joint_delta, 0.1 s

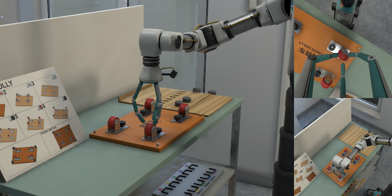R joints 64 12 -79 97 65 -98 6, 521 84 93, 0 0 -100, 25 97 0, 38, tips 0 -25 199, 22 13 200, -22 13 200. Torso joints 470. Base. Camera 142 1662 636, 23 -93 -27, -97 -24 0

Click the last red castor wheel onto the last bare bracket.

R495509498508497503499499t500500500i500500500m500500500 B500500500
